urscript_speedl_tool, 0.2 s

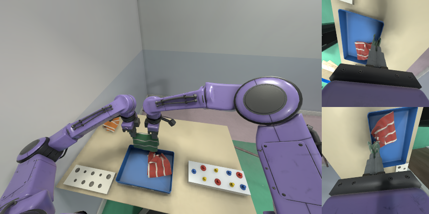R -33 519 310, -1 99 -11, -11 -11 -99, 4. L -150 519 321, 2 99 -11, 10 10 99, 3. Base. Head 3 44. Camera 1536, 0 70 72, 100 0 0

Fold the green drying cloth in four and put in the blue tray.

speedl(in_tool([-0.003, 0.000, -0.002, 0.00, 0.00, 0.00]), a=5) # right
rq_move(252) # right
speedl(in_tool([0.000, 0.000, 0.000, 0.00, 0.00, 0.00]), a=5) # left
rq_move(251) # left
set_base([0.011, 0.000, -0.28])
set_head([0.00, 0.00])
